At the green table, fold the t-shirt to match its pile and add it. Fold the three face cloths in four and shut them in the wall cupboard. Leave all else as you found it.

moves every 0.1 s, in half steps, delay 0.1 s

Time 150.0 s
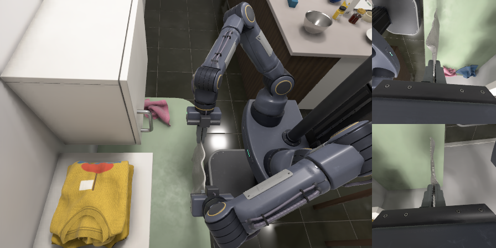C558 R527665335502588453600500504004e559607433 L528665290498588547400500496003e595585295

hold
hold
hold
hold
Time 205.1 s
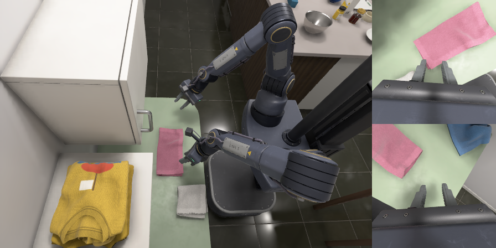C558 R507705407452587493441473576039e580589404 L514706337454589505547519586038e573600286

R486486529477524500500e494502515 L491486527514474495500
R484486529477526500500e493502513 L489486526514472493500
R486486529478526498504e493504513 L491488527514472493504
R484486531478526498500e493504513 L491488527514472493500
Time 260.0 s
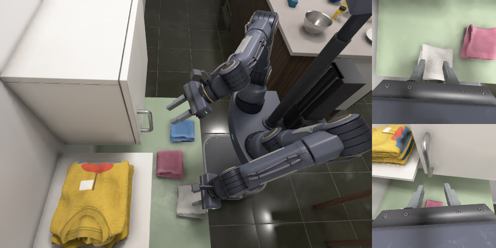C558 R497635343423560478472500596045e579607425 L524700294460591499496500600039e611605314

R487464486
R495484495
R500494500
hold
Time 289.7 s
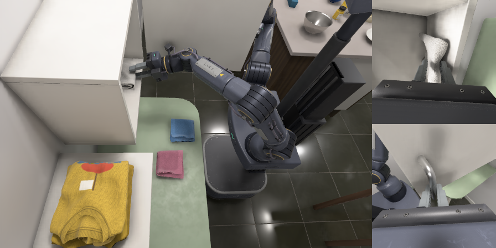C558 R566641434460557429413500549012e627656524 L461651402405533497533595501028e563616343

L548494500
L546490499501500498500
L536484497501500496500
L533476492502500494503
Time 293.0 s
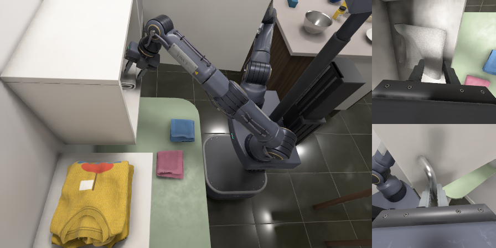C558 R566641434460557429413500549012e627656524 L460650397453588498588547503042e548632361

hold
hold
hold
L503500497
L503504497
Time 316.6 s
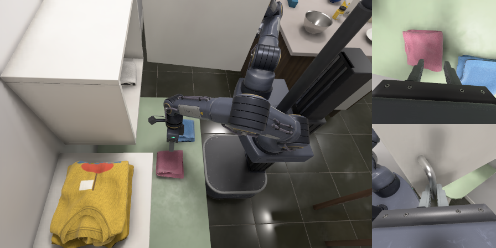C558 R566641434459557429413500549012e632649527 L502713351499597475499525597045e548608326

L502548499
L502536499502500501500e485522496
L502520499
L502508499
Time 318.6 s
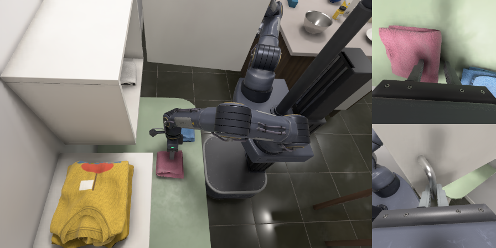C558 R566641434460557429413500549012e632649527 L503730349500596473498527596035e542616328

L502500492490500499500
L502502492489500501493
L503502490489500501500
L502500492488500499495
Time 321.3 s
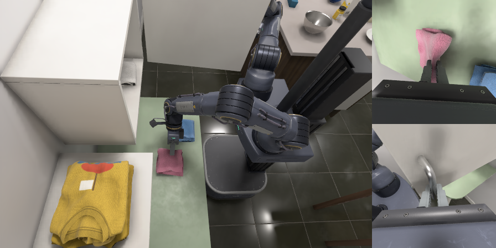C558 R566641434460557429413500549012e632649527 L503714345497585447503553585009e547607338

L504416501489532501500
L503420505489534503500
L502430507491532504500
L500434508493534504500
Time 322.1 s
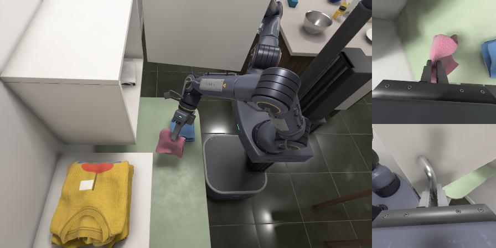C558 R566641434460557429413500549012e632649527 L503682348466577446538564567009e566589334

L501438511492532506500
L499438510492534506500
L501438511492534506500
L501436511490534506500
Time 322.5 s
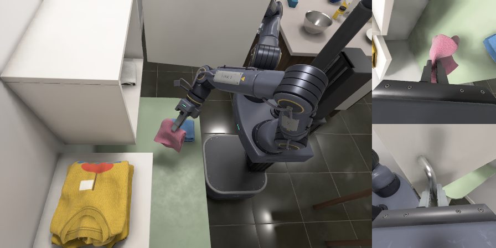C558 R566641434460557428413500549012e632649527 L503669351449572452550569552009e578583329

L501438513490532506500
L501438513492532506500
L496434515494534509500
L489432518495532513500
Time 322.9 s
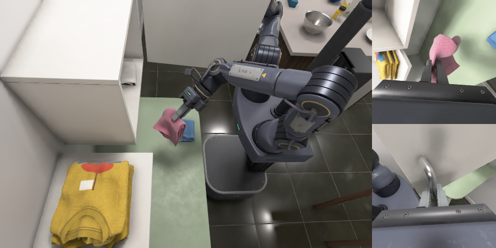C558 R566641434460557428413500549012e632649527 L503655354435566462557575534009e590580324

L485432519494530515500
L483432518496530515500
L483432518496530515500
L484428521496532515500
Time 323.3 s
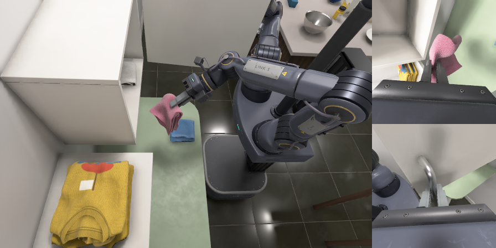C558 R566641434460557428413500549012e632649527 L499640359422558477555582519009e599579321

L486428521494532515500
L486434521496530515500
L490452514497522512500
L492468506498514508500
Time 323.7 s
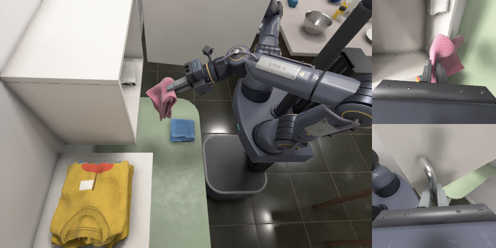C558 R566641434460557429413500549012e632649527 L496626363413548494548588504009e606578318

L485486502498506506500
L476492498500502506500
L460492496499500510500
L452492496499500512500
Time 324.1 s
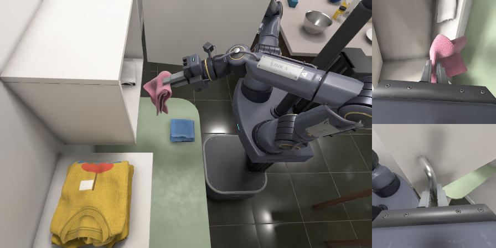C558 R566641434460557429413500549012e632649527 L491623364410544497544590502009e603579319

L468496498
hold
hold
L503498497499500502500
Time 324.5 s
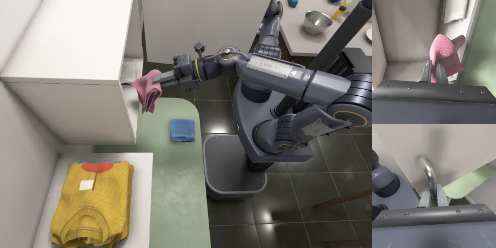C558 R566641434460557429413500549012e632649527 L485622364409541497541591501009e600579320

hold
L502498499
hold
hold
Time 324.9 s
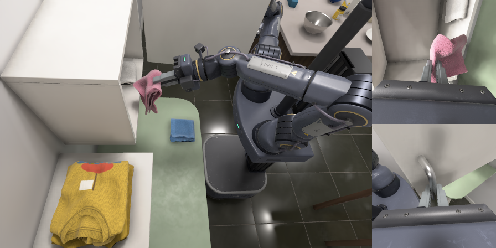C558 R566641434460557429413500549012e632649527 L485622364408540497540592501009e600579320

hold
hold
hold
hold
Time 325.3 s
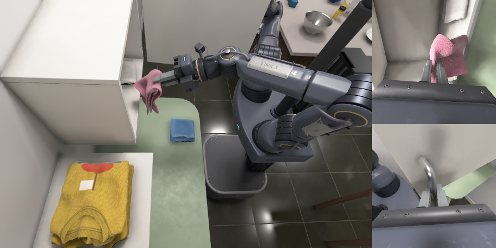C558 R566641434460557429413500549012e632649527 L485622364408540497540592501009e600579320

hold
hold
hold
hold
L476494498500500506500
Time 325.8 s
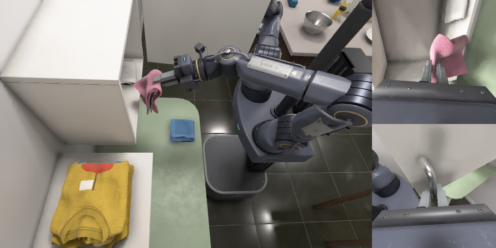C558 R566641434460557429413500549012e632649527 L485622364408540497540592501009e600579320

L452490496501500513500
L441490495501500513500
L443488496499500512500
L443488496498500514500
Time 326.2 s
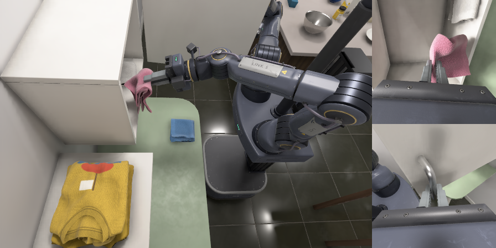C558 R566641434459557429413500549012e632649527 L475620364406534497534594501009e591580322

L445490496500500515500
L445492496500500515500
L443492496498500514500
L443492496499500512500
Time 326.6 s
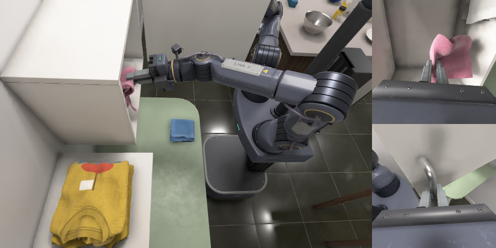C558 R566641434459557429413500549012e632649527 L462619363403525497525597501009e581583324

L445494496501500513500
L447494497499500510500
L447496497500500508500
L443498496500500506500
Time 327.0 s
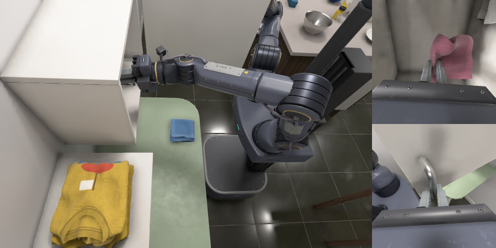C558 R566641434459557429413500549012e632649527 L449618363402518496518598500009e571587327

L446498494
L446498494499500504500
L446498494
L445500496501500504500e456534509
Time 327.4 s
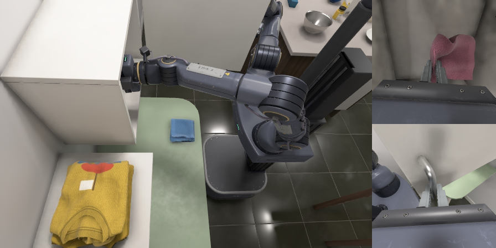C558 R566641434459557429413500549012e632649527 L436618362401515496515599500009e562593330

L449498497
L464500497
L480496499
L492496498499500502500
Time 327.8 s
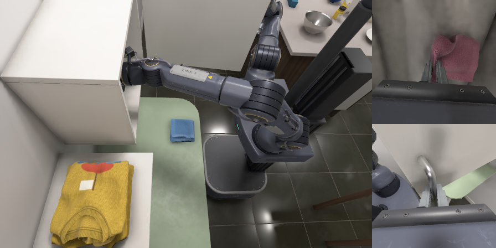C558 R566641434459557429413500549012e632649527 L426619362401514496514599501009e555598332

hold
hold
hold
hold
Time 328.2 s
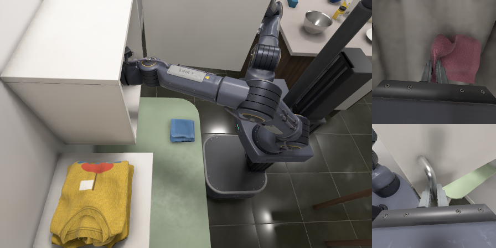C558 R566641434459557429413500549012e632649527 L426619362401514496514599500009e555599332

hold
hold
hold
hold
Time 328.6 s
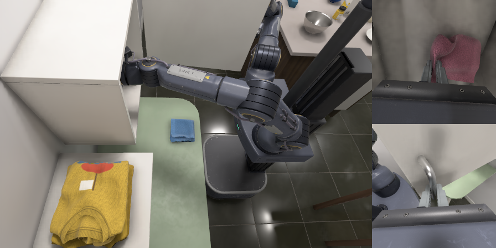C558 R566641434459557429413500549012e632649527 L426619362401514496514599500009e555599332

hold
L504504499
L504514499
L505522497
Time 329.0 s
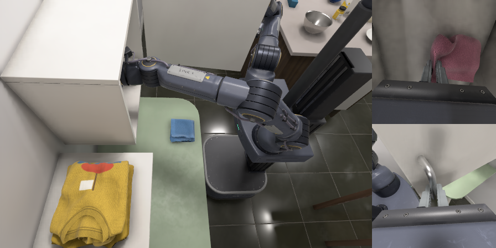C558 R566641434459557429413500549012e632649527 L426620362401514496514599500009e555599332

L507528498
L509530498
L513532499
L517528498
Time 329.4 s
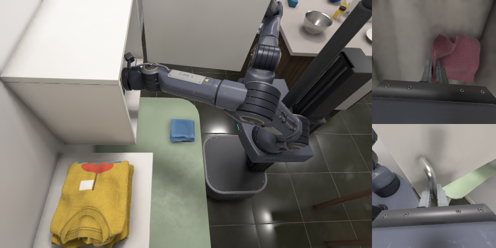C558 R566641434459557429413500549012e632649527 L427626362401514496514599500009e554600330

L521524499
L532520498
L539516500500500500500
L546514499501500498500
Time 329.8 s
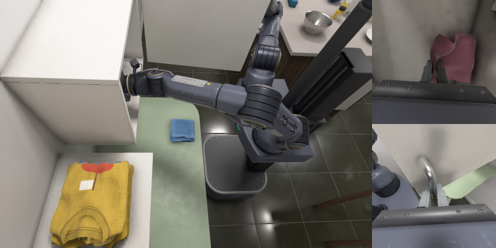C558 R566641434460557429413500549012e632649527 L432632362401514496514599500009e556598328

L544516499
L546518499501500496500
L546520499502500494500
L548522500500500494500
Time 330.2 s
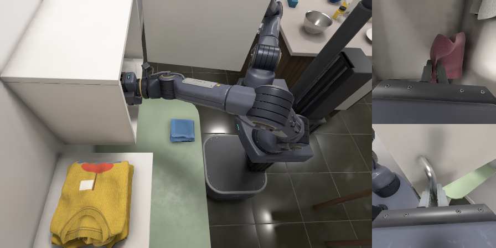C558 R566641434460557429413500549012e632649527 L442636362401517496517599501009e561595325

L545522501500500494500
L539526500501500490500
L535532499502500486500
L533534500500500484500
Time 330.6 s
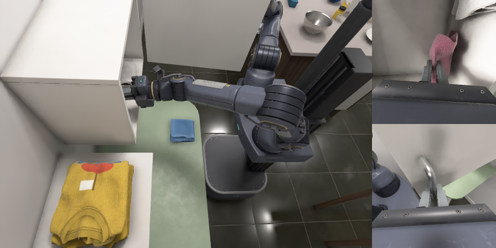C558 R566641434460557429413500549012e632649527 L451642362403523496523597501009e565592324

L531534500500500484500
L529532501501500482500
L523528500503500482500
L515520498502500486500
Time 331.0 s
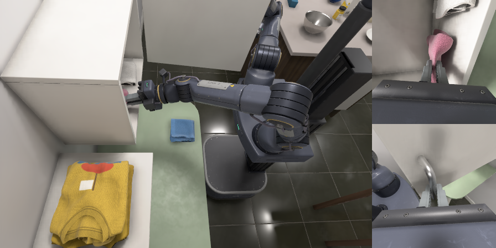C558 R566641434460557429413500549012e632649527 L457649363406535497535594501009e567590324

L511512499500500492500
L506504500
L504500499501500498500
L502500499501500498500
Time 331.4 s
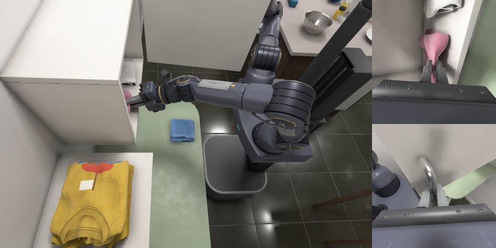C558 R566641434460557429413500549012e632649527 L458651363408540497540592502009e568590325

hold
L502498499500500500510
L503498497500500500509
L503498497
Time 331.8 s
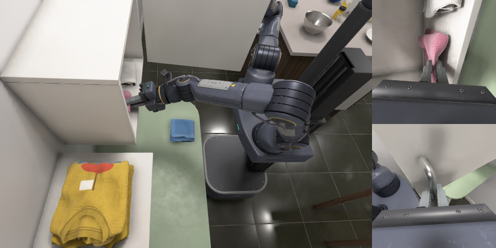C558 R566641434460557429413500549012e632649527 L458651363408540497540592502009e568590325

L502498499
L502496499500500500505
L502496499
L502494499500500500510
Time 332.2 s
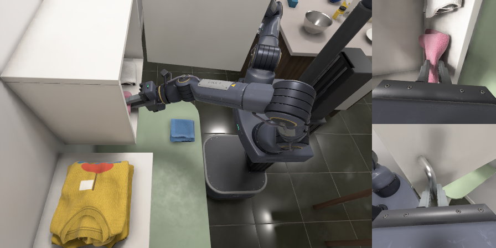C558 R566641434460557429413500549012e632649527 L459651363408540497540592501018e568590325

L502494499
L502494499
L507496498
L515498498
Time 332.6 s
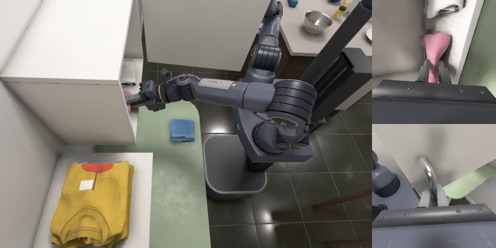C558 R566641434460557429413500549012e632649527 L459650363409540497540592501018e569589325

L525498498
L531496500
L541496500
L546492499
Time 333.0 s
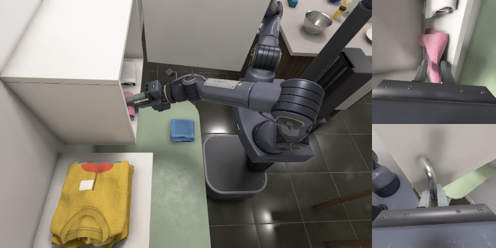C558 R566641434460557429413500549012e632649527 L465650363408540497540592501028e573587323

L537486499501500498500
L527482501501500496503
L527476501502500494500
L531468500501500490506
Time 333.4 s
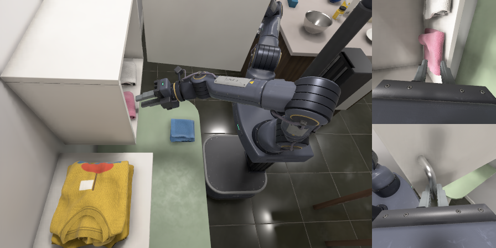C558 R566641434460557429413500549012e632649527 L472646364409542497542591502028e579584323

L532462498501500490500
L528460497501500490509
L525458498501500490500
L521458499500500492500
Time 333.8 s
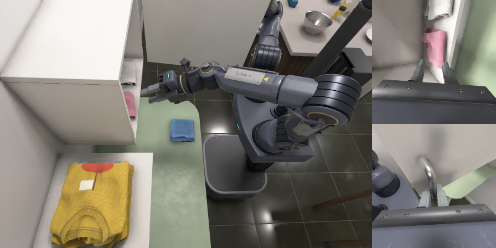C558 R566641434460557429413500549012e632649527 L478638363413549497549587502037e588581321

L515470500500500494500
L508482500499500496500
L504492499501500498500
hold
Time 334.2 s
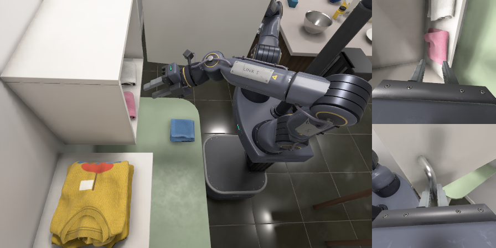C558 R566641434460557429413500549012e632649527 L480633364415552497552585502037e591581321

hold
L511506499501494496500
L521514499503488490503
L532522502504482486500
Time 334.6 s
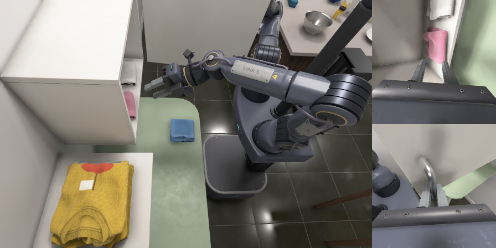C558 R566641434460557429413500549012e632649527 L482635364417555494555583505037e590580321

L543530503503476482504
L547532504504474478500
L547534504506474479500
L543536503505472481500
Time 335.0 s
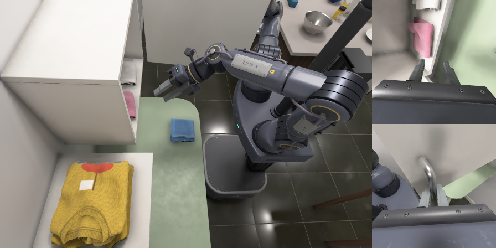C558 R566641434460557429413500549012e632649527 L491642365428567481564574519041e588580324

L536538505506472483500
L529544508508472484500
L523548508510472486500
L522552510512472487500
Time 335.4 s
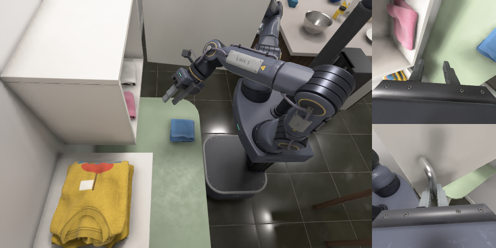C558 R566641434460557429413500549012e632649527 L498652367442576472567564537041e582582329

L522552512511470488503
L522550512511470488500
L522550512512472487500
L520550511510472486500
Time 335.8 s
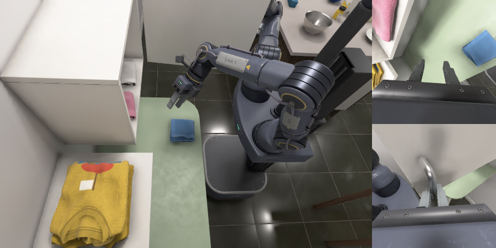C558 R566641434460557429413500549012e632649527 L502663370457584467562554556044e575584333

L522550512510470486500
L522548512511472488500
L522550512511472488500
L521550514511472488500
